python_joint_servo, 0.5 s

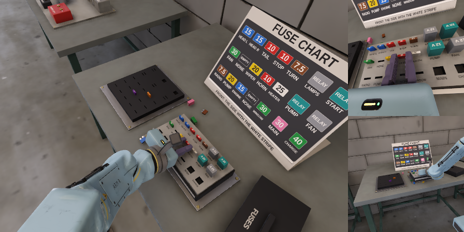R joints -57 16 -4 125 -124 61 -55, 470 307 56, 95 1 -30, 0 -100 -1, 17. Torso joints 313. Base. Camera 253 67 585, 37 51 -78, 82 -57 2
arm.servo_j([-0.992, 0.272, -0.070, 2.180, -2.169, 1.064, -0.955])
arm.gripper.move(0.017)
torso.move(0.313)
base.move(0.000, 0.000, 0.000)

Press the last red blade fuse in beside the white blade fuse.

arm.servo_j([-1.002, 0.263, -0.065, 2.194, -2.166, 1.079, -0.956])
arm.gripper.move(0.028)
